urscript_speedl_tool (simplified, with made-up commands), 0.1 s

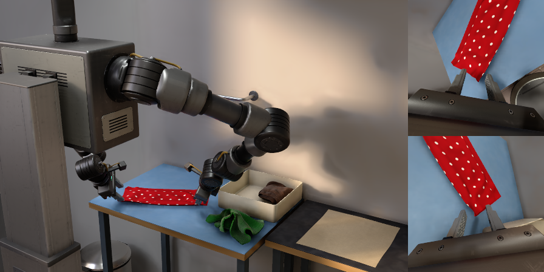R -16 786 1655, -20 71 68, 38 -58 72, 44. L -315 786 1691, 35 72 61, 12 61 -79, 44. Base. Camera 1640, 0 32 95, 100 1 0

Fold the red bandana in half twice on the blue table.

right: speedl(in_tool([0.097, 0.002, -0.018, 0.27, -0.17, 0.76]), a=5)
right: rq_move(153)
left: speedl(in_tool([0.087, -0.075, 0.034, -0.15, 0.22, 0.61]), a=5)
left: rq_move(154)
set_base([0.000, 0.000, 0.00])
